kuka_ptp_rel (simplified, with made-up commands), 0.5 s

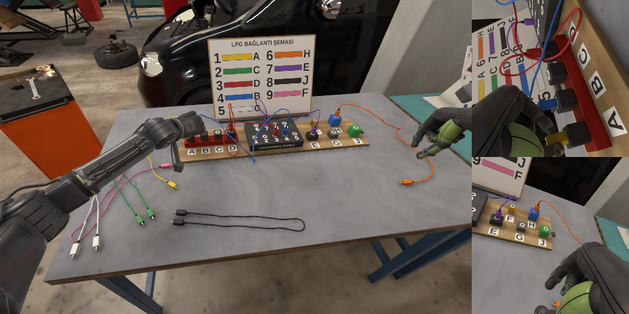R joints 103 80 -93 105 79 -64 41, 493 -396 1037, 4 17 -98, 98 -17 0, 12, tips 15 28 124, 15 66 125, 6 44 74, -10 40 66, -21 39 60. L joints 55 35 -59 81 28 -40 -25, 689 207 902, 68 39 -62, -51 86 -2, 1, tips 15 -36 124, 16 -58 126, 7 -45 63, -10 -43 56, -22 -42 51. Torso joints 405. Base. Head 4 45. Camera 101 2 1376, 70 5 -71, 7 -100 0

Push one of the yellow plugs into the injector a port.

R: GRIP(11.5)
L: PTP_REL {A1 0.54, A2 -0.26, A3 0.07, A4 0.43, A5 0.10, A6 -0.97, A7 0.08}
L: GRIP(0.0)
